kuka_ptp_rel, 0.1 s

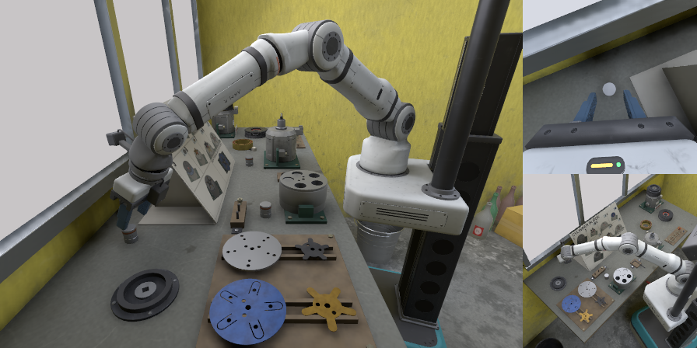R joints -53 54 62 149 -50 71, 592 548 62, 49 -2 -87, -2 -100 1, 48. Torso joints 435. Base. Camera 179 928 369, 29 -87 -40, -95 -31 -1

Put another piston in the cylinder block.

PTP_REL {A1 0.00, A2 0.12, A3 -0.19, A4 0.03, A5 -0.06, A6 -0.05}
